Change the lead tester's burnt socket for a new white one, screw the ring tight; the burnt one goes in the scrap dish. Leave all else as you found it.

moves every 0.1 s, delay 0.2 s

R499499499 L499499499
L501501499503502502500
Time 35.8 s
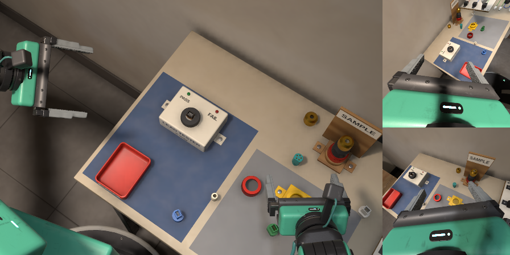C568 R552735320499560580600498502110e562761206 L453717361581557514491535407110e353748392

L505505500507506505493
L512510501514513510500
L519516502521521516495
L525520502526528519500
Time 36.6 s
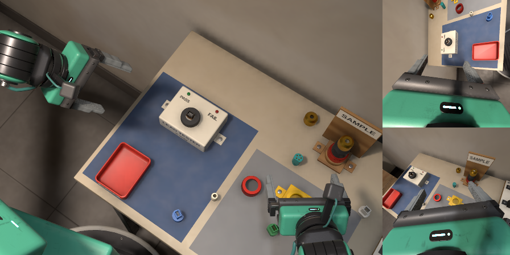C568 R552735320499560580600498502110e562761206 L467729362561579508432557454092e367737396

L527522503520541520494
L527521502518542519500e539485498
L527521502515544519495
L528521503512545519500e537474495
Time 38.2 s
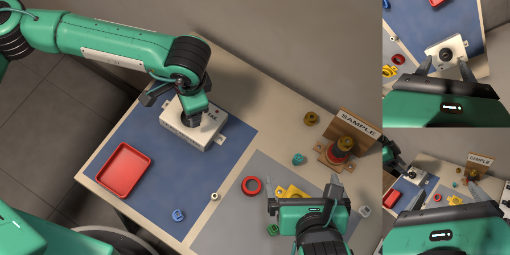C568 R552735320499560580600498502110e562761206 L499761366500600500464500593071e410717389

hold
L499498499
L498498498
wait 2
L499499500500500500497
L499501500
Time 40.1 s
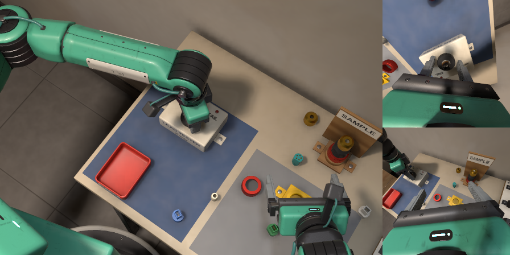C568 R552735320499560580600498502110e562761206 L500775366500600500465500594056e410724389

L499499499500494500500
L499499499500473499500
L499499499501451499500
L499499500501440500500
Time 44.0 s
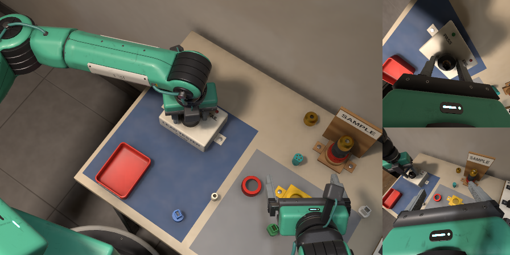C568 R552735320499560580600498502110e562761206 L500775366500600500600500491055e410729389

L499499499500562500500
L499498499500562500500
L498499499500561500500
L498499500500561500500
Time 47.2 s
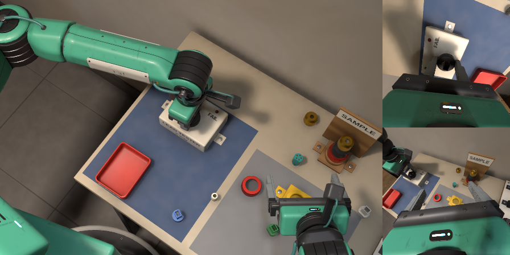C568 R552735320499560580600498502110e562761206 L501774366500600499472500404045e410725389

L497497499501439500500
L497497499500439500500
L497497499500439500500
L497497499500439500500
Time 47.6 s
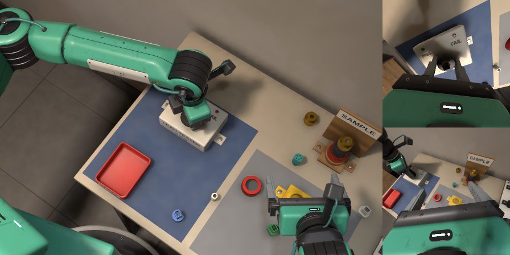C568 R552735320499560580600498502110e562761206 L500774366501600500558499419045e410727389

L497497499500438500500
L497497499500438500500e502509498
L497497498500439500500
L498497498500443500500
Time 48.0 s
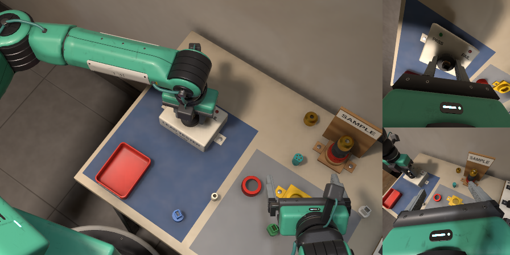C568 R552735320499560580600498502110e562761206 L500774366500600500600500495045e410729389

L498497498500463500500
L498497499500485500500
hold
hold
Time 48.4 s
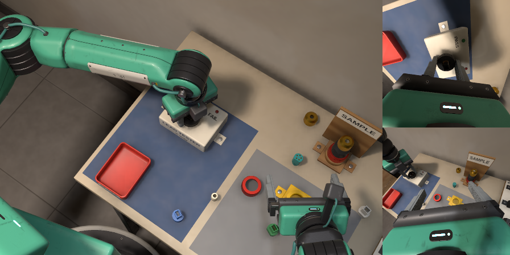C568 R552735320499560580600498502110e562761206 L500774366500600500582500557045e410731388

L498498499500502500511
L498499499500507500500
L498499499500527500500
L499499499500548500500
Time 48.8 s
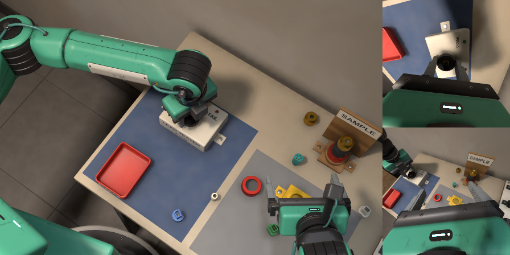C568 R552735320499560580600498502110e562761206 L500774366500600500582500557054e410731388

R499499500 L499499499500560501500
L499499499500562500500
L499499499500562500500
L499499500500561500500
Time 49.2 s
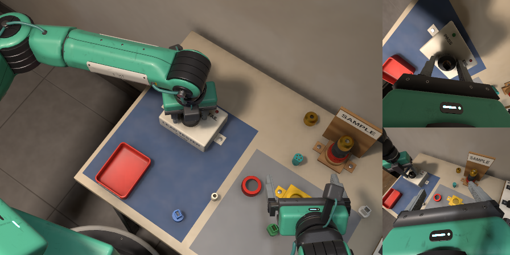C568 R552735320499560580600498502110e562761206 L500774366500600500600500491056e410728389

L499499500500561500500
L499499499500562500500
L499499499500562500500
L499499499500562500500
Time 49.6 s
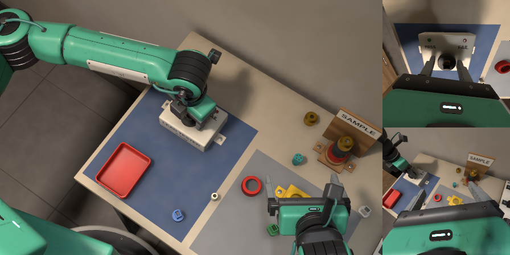C568 R552735320499560580600498502110e562761206 L500774366500600500555500416056e410726389

L499499500500561500500
L499499500500560500500
L499499500499562500500
L499499499499562500500
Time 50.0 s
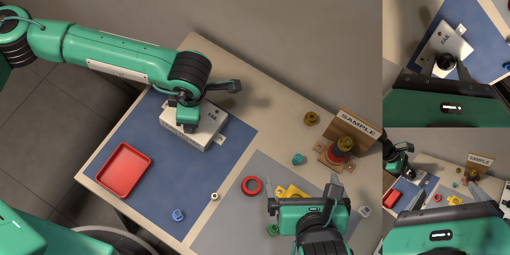C568 R552735320499560580600498502110e562761206 L500774366500600500469500405056e410724389

L498499499500561500500
L498499499500561500500
L499499500500561500500
L499499500500561500500
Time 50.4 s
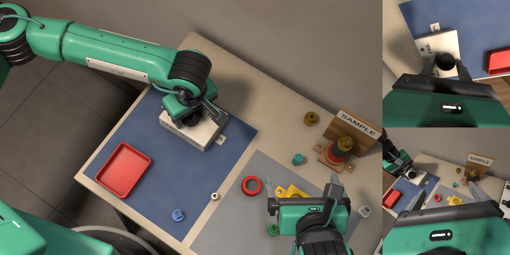C568 R552735320499560580600498502110e562761206 L500774366500600500406500466056e409722389

L499498499500562500500
L499498499500561500500
L499499500500562500500
L499500500500557500478
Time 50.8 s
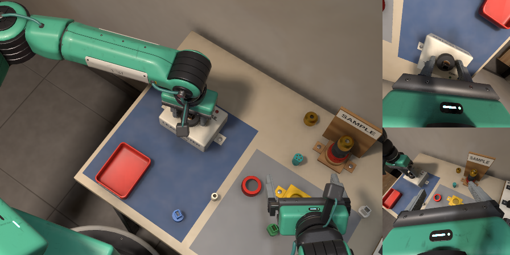C568 R552735320499560580600498502110e562761206 L500774366500600500415500552056e409721390

L499499500500536500500
L498499499500508500500
L498499500500475500500
L498499500500451500500e502506499
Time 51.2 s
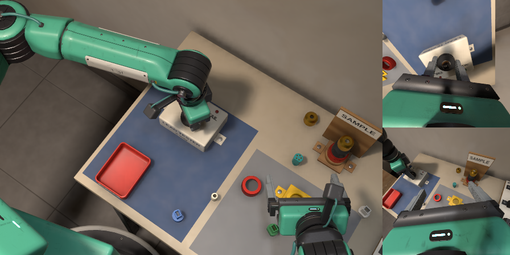C568 R552735320499560580600498502110e562761206 L500774366500600500463500593045e409720390

L498498500500440500500
L498497500500439500500
L498497500500437500500
L498497500500437500500
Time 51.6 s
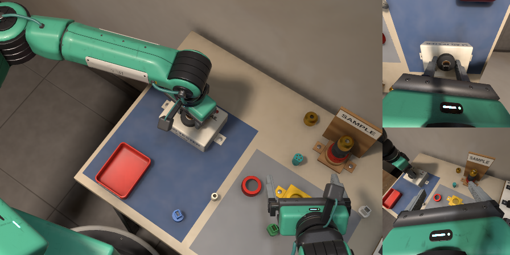C568 R552735320499560580600498502110e562761206 L500774366500600500413500549045e409722389

L498497500500438500500
L498497500500438500500
L498497500500438500500
L497497500500438500500
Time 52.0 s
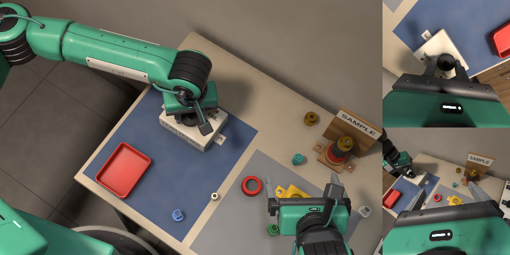C568 R552735320499560580600498502110e562761206 L500774366500600500407500462045e410723389

L497497500500438500500e502505499
L497497500500437500500
L497497500501437500500
L497497499500437501500
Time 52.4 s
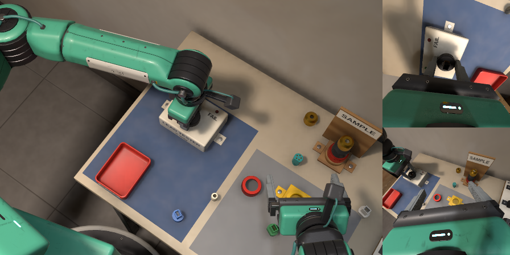C568 R552735320499560580600498502110e562761206 L500774366501600500472500404045e409724389

L497497499500438501500
L497497499500438500500
L497497499500438500500e501506499
L497497499500438500500
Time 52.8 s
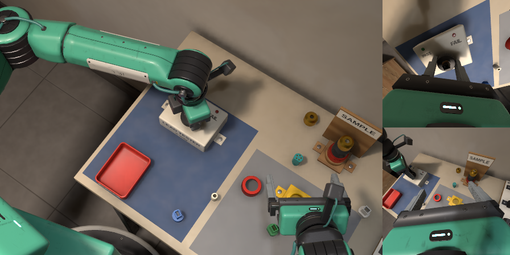C568 R552735320499560580600498502110e562761206 L500774366500600500558500418045e410726389

L497497499500438500500
L497497499500437500500
L498497499500438500500e502508498
L498497499500442500500
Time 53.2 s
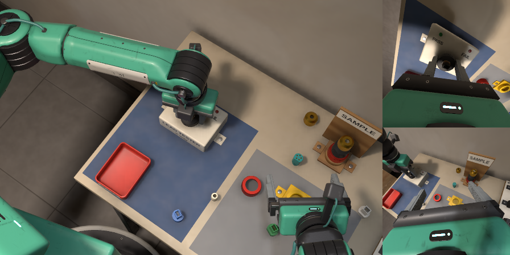C568 R552735320499560580600498502110e562761206 L500774366500600500600500494045e410728389

L498497499500463500500
L498497499500485500500
hold
hold
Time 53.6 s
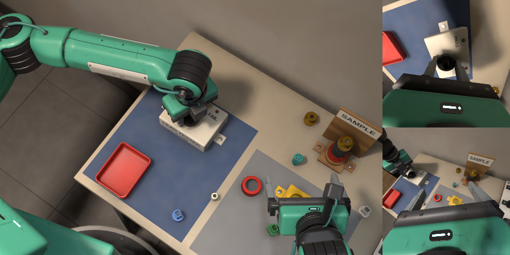C568 R552735320499560580600498502110e562761206 L500774366500600500582500557045e410730388

L498498499500501500510
L498499499500506500500
L499499499500526500500
L499500499500548500500
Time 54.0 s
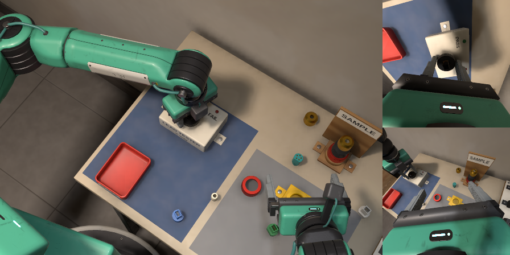C568 R552735320499560580600498502110e562761206 L500774366500600500583500556055e410730389

L499499499500558500500
L499499499500561500500
L499499500500561500500
L499499500500561500500
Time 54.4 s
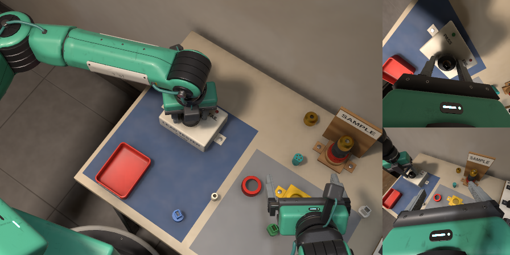C568 R552735320499560580600498502110e562761206 L500774366500600500600500491055e410728389

L499498500500562500500
L499499499500561500500
L499499499500561500500
L498499499500562500500
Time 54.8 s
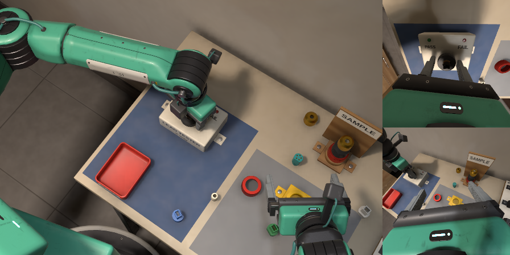C568 R552735320499560580600498502110e562761206 L500774366500600500555500416055e410725389

L499499500500561500500
L499499500500561500500
L499499499500562500500
L498499499500561500500
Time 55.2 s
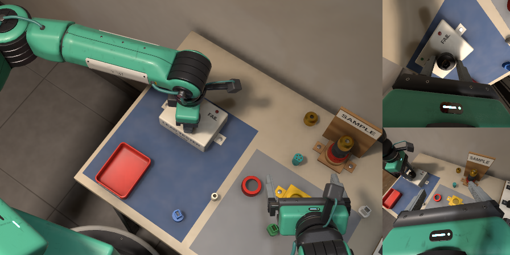C568 R552735320499560580600498502110e562761206 L500774366500600500469500405055e410723389

L499499500500561501500
L499499500500561501500
L499499499499562500500
L499499499499562500500
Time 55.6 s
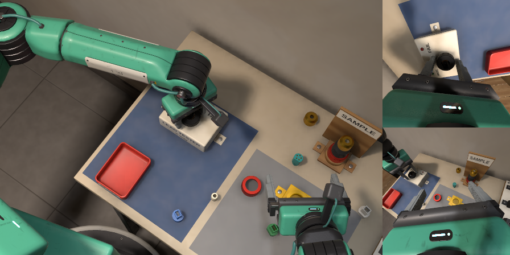C568 R552735320499560580600498502110e562761206 L500774366500600500406500465055e410721389

L499499500500562500500
L499499499500561500500
L499499499500561500500
L498499500500557500478
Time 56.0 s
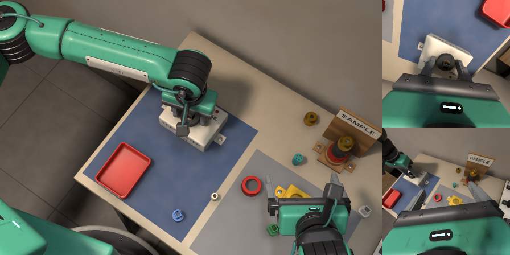C568 R552735320499560580600498502110e562761206 L500774366500600500414500552055e410721389

L498499500500535500500
L498499500500508500500
L498499499500476500500
L498499499500452500500e502506499
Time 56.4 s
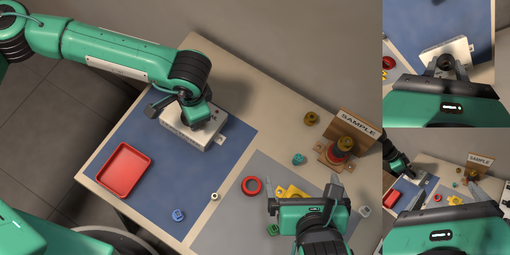C568 R552735320499560580600498502110e562761206 L500774366500600500463500593045e409720390

L498498500500440500500
L498497500500437500500
L498497500500437500500
L498497500500437500500
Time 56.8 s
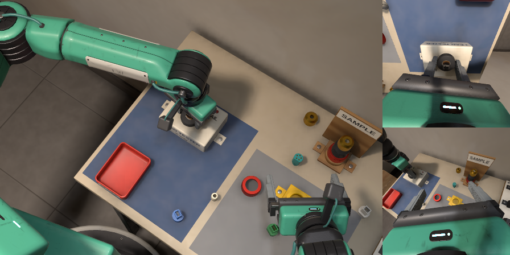C568 R552735320499560580600498502110e562761206 L500774366500600500413500549045e410722389

L498497500501437500500
L498497500501438500500
L498497500500437500500
L497497500500437500500
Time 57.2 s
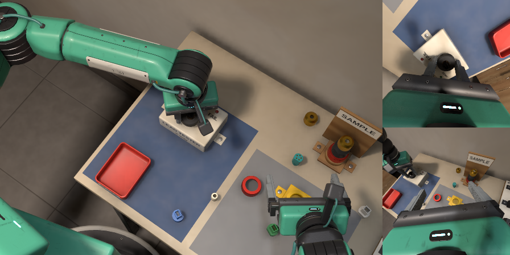C568 R552735320499560580600498502110e562761206 L500774366500600500407500462045e410722389

L497497500501437500500e502504499
L497497500501438500500
L497497500501438500500
L497497499501437500500
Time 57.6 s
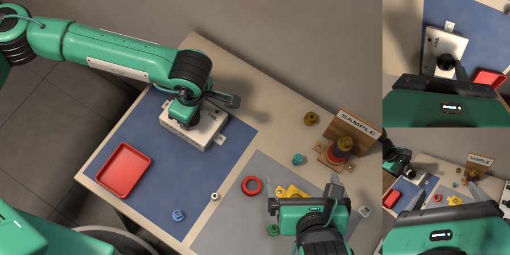C568 R552735320499560580600498502110e562761206 L500774366500600500472500404045e410724389

L497497499501438500500
L497497499500438500500e501506499
L497497499500437500500
L497497499500437501500
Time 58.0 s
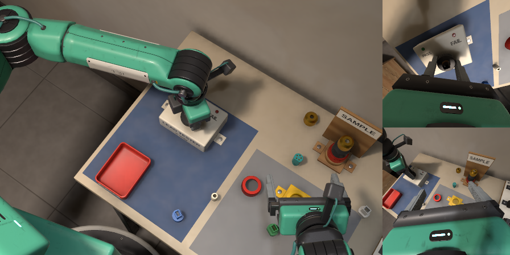C568 R552735320499560580600498502110e562761206 L500774366501600500557500418045e410725389

L497497499500438500500
L497497499500438500500
L497497499500438500500e503507498
L498497499500441500500
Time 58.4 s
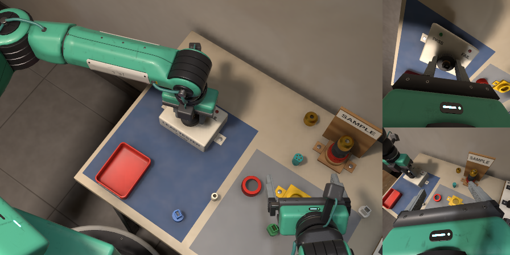C568 R552735320499560580600498502110e562761206 L500774366501600500600499493045e410727389

L498499499500463501500
L498499499500485501500
hold
hold
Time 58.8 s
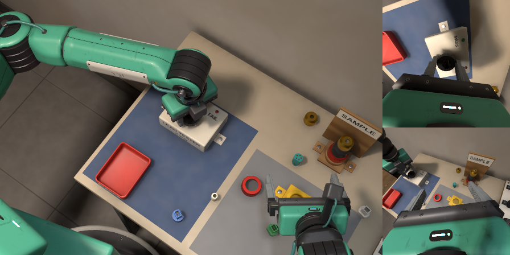C568 R552735320499560580600498502110e562761206 L500773366500600500583500556045e410729389

R493501504499497499496 L498496499
R487504510498493498486 L498492499
R477508520496488498500 L498485499
R468511528493483497488 L499479500
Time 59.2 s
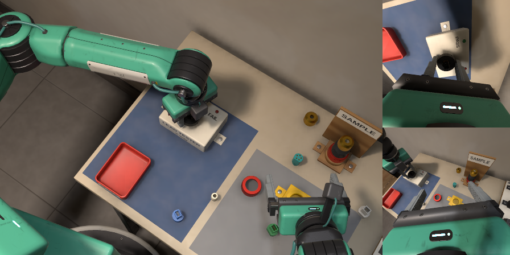C568 R550736321497561579600498505097e564759207 L500773366500600500582500557045e410728389

R462514534492479496500 L497470503501500498500
R460515536492477496488 L493462508503499495500e490476506
R459515535492477496500 L484460520507498490500e471475513
R460515534492478496488 L475463531511498485500
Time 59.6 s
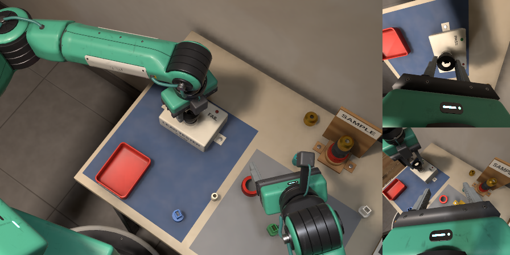C568 R537741334481569570595495531074e578736217 L499763367502600501582498557045e408721390

R460515534492477496500e514405560 L470464538513498482500
R460515535492477496490e504416574 L469463541515497481500
R460516534492477497500e496434581 L470464540515497482500
R463516532493479497495e490454579 L472467536515497484500
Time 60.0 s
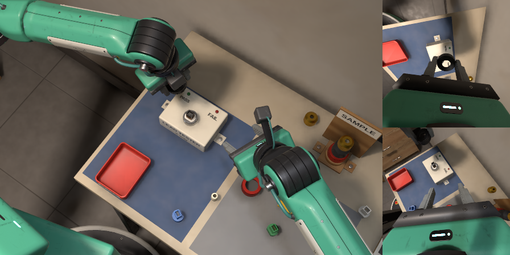C568 R521749348466579551579495560051e584697242 L489747381523596518576471557045e386715396

R469516526495483498500 L479473527512498488500
R476516519496488498500 L486482517508499492500
R485515511498494499500 L493492507504499496500
R490514506 L497497501
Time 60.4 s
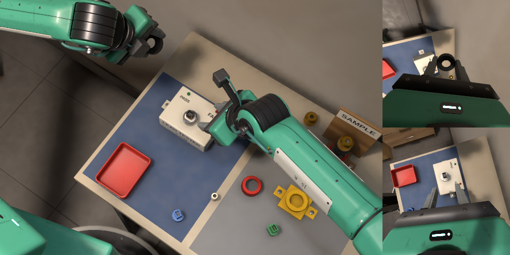C568 R507756360458585533560499580045e580683270 L479735395541584536566445552045e369713398

R494511503
R496507501e498497508
Re497494505 L499499500
R498500500e496493505
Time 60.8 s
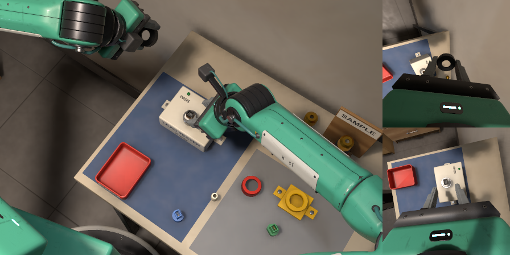C568 R504762363457585530558500582045e578682276 L478734396543582539564443551045e368713398

Re498496503
hold
hold
hold
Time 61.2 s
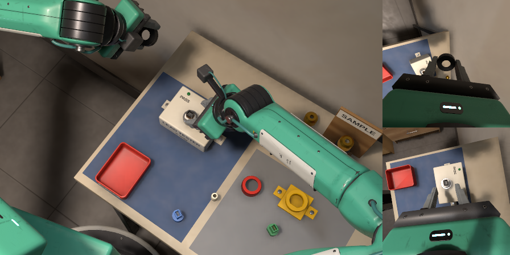C568 R504763363457585530558500582045e577680277 L478734396543582538564443551045e368713398

hold
R498498499
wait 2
R499499499
hold
R499499499500500500497
R498500500500499500497
R496503501
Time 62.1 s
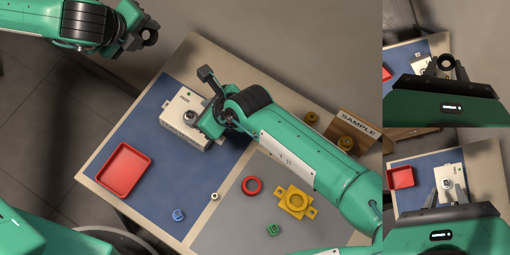C568 R504762363457585530558500582045e577680276 L478734396542582538564443551045e368713398

R494507502500499500496
R492511504500499500490
R491512505
R491512505501499500500
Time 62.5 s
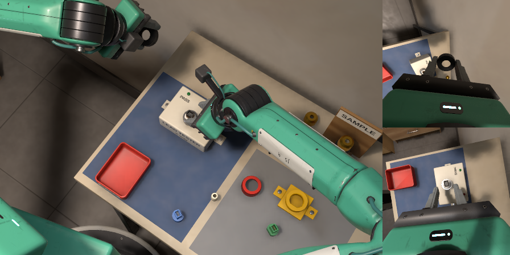C568 R502765364457585530556500583032e576680280 L478734396542582538564443551045e368713398

R493509504
R496506502500500500468
R497502500500500500500
hold
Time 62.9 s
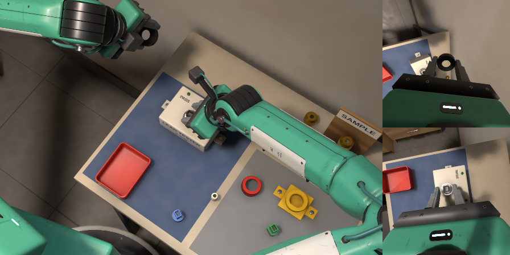C568 R499769366456585530556500583022e575680285 L478734396542582538564443551045e368713398

hold
hold
R498496499
R498491499
R497480498
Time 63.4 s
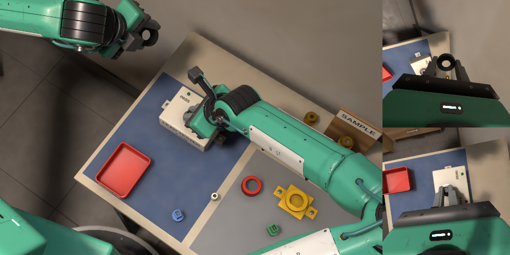C568 R499770366456585530556500583012e575680285 L479734396542582538564443551045e368713398

R495473496500498500500
R480478485500490500500
R465489474500482500500
R454497466500476500500
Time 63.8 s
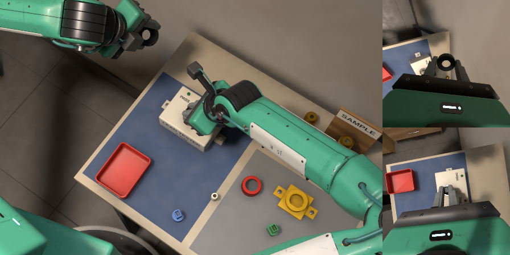C568 R498762365456585529553499585012e575678282 L478733396543582538564443551045e368713398

R451500463500474500500e495505522
R450502461500474500500e492506527
R451502461500474500500
R458506466500477500500
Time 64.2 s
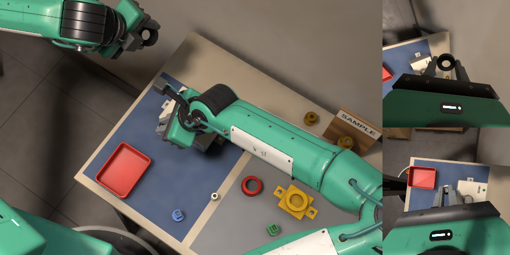C568 R479761351449585512522499598012e572678290 L478734396542582538564443551045e368713398

R467511474499483501500
R478517483499490501500
R488520491
R495517496
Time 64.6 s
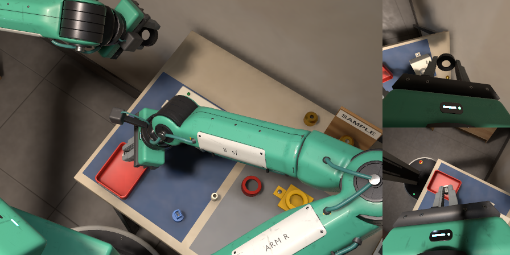C568 R463764338447585496492500600012e566679302 L478733396543582538564443551045e369713398

R498512498
hold
R499501499
hold
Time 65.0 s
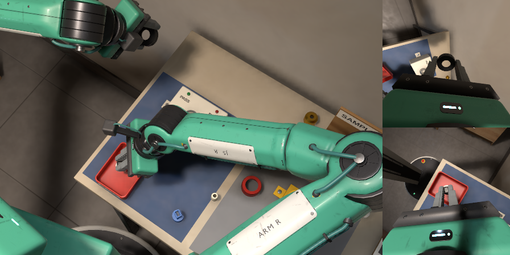C568 R461771337447585495491500600012e565680306 L478734396543582538564443551045e369713398

hold
R500502499
R500505499
R499509500
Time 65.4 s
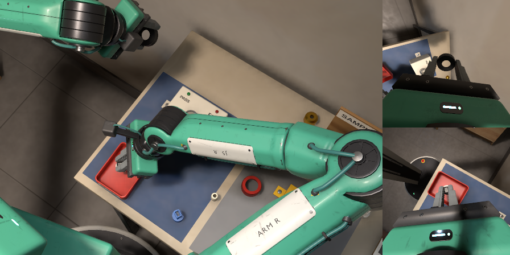C568 R461771336447585495491500600012e564680306 L478734396543582538564443551045e368713398

R499513500
R499515500e499510509
R499515499e500510508
R499511499
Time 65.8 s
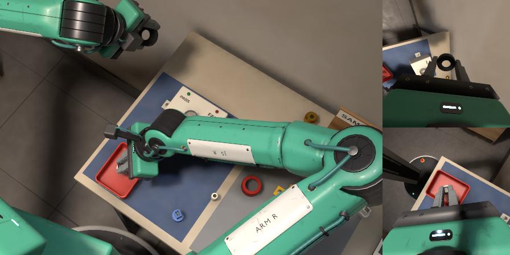C568 R461777337447585495491500600012e564682309 L478733396543582538564443551045e368713398

R499506499
R500502500
hold
hold
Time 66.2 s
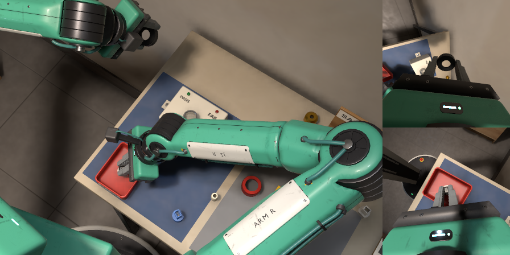C568 R461780337447585495491500600012e563684311 L478733396543582538564443551045e368713398

hold
R499500499
hold
hold
hold
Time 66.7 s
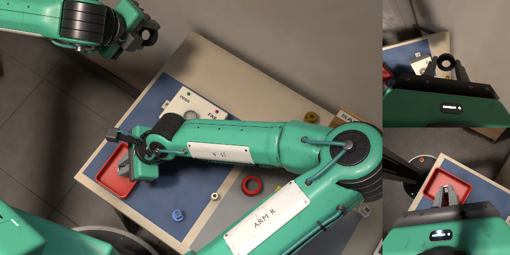C568 R461780337447585495491500600012e563683311 L478734396543582538564443551045e368713398

R500500499500500500521
hold
hold
R499499500
R499497500
